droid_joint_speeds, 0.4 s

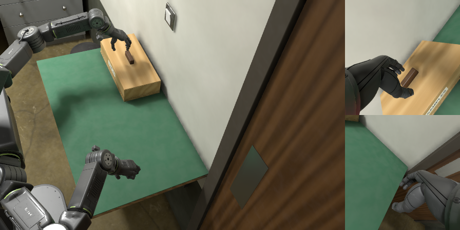R joints 131 71 -125 132 -111 66 -115, 457 -254 153, 0 0 -100, 100 0 0, 45, tips 13 11 104, 20 68 105, 5 68 106, -8 34 55, -18 33 50. L joints 86 55 -70 66 83 -64 -6, 658 394 176, 7 1 -100, -97 25 -6, 50, tips 13 -8 105, 17 -71 106, 3 -71 105, -10 -68 103, -23 -71 92. Torso joints 622. Base. Camera 231 -863 1335, 33 53 -78, 91 -40 11

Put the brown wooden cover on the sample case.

[-0.01, -0.01, 0.00, -0.01, 0.00, -0.01, 0.00, 0.44, 0.000, 0.000, 0.000, 0.000, 0.000, 0.000, 0.000, 0.000, 0.000, 0.000, 0.000, 0.000, 0.000, 0.000, 0.000, 0.05, 0.41, -0.04, 0.63, 0.05, -0.06, 0.27, 0.38, 0.000, 0.000, 0.000, 0.000, -0.001, -0.003, 0.000, 0.000, 0.000, 0.000, 0.000, 0.000, -0.002, -0.004, 0.000, 0.001, 0.000, 0.000, 0.000]
